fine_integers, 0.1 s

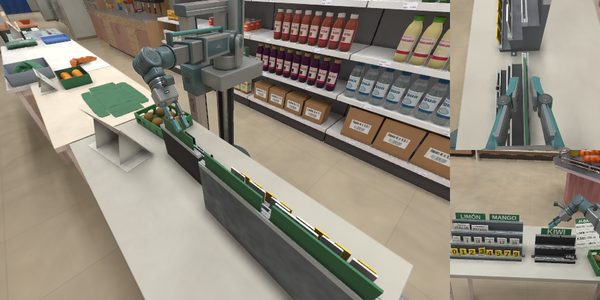R 451 -560 220, 67 -1 -74, -1 -100 0, 17. Camera 993 -832 594, -59 50 -64, 67 75 -3
45090,-55975,21981,29241,-116,11339,1699

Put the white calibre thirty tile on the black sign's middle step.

50398,-54911,23201,29276,-118,11282,1700
